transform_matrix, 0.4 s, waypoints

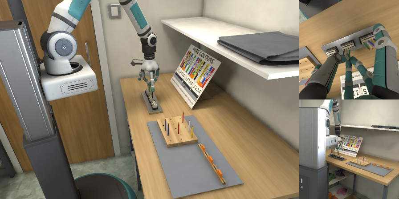R 505 97 132, 0 0 -100, 100 -1 0, 1, tips 0 -8 147, 91 -29 144, 6 7 147, -6 7 147, -90 -29 144. Base. Camera 23 -912 630, 37 80 -48, 90 -44 -4
matrix: 0.005 1.000 -0.004 0.505 1.000 -0.005 0.001 0.097 0.001 -0.004 -1.000 0.132; gripper: 0.001; thumb: 0.000 -0.008 0.147; index: 0.091 -0.029 0.144; middle: 0.006 0.007 0.147; ring: -0.006 0.007 0.147; little: -0.090 -0.029 0.144
base: 0.000 0.000 0.000

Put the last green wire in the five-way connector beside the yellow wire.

matrix: 0.007 1.000 -0.004 0.504 1.000 -0.007 0.001 0.090 0.001 -0.004 -1.000 0.129; gripper: 0.000; thumb: 0.000 -0.002 0.144; index: 0.092 -0.029 0.144; middle: 0.003 0.002 0.143; ring: -0.003 0.001 0.143; little: -0.090 -0.029 0.145
